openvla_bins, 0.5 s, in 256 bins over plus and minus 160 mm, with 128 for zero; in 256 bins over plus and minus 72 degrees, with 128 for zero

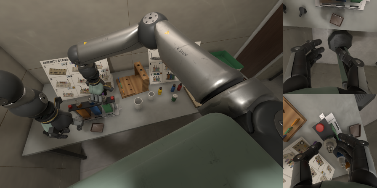R -232 22 677, 0 58 82, -24 79 -56, 44, tips 0 -32 145, 23 30 147, 0 30 147, -23 30 147. L -302 155 490, -1 57 82, 97 -19 14, 30, tips 0 25 145, 23 -30 147, 0 -23 147, -23 -30 146. Base. Head -26 55. Camera 742, 0 -57 -82

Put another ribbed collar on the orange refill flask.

164 90 101 128 128 128 89 128 128 128 128 128 128 128 128 128 128 128 128 92 125 161 128 98 84 104 128 134 128 128 125 128 128 122 128 128 125 128 128 128 128 128 128
